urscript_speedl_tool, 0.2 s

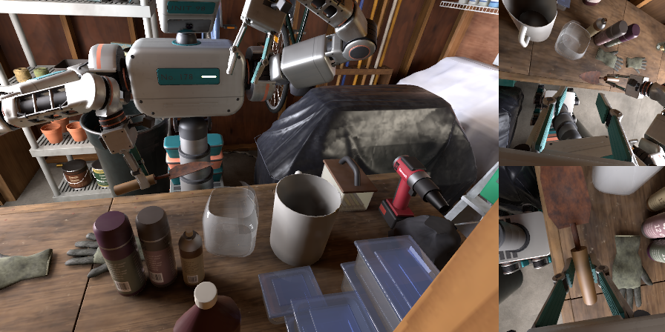R -281 510 626, 26 96 -5, 24 -11 -97, 29. L -3 219 738, -30 91 -30, -92 -35 -15, 60. Camera 642, 3 58 81, 100 -5 0

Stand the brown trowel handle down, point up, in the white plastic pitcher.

speedl(in_tool([0.098, 0.062, -0.054, -0.19, 0.46, 0.44]), a=5) # right
rq_move(254) # right
speedl(in_tool([0.092, 0.003, 0.110, -0.59, 0.40, 0.01]), a=5) # left
rq_move(149) # left
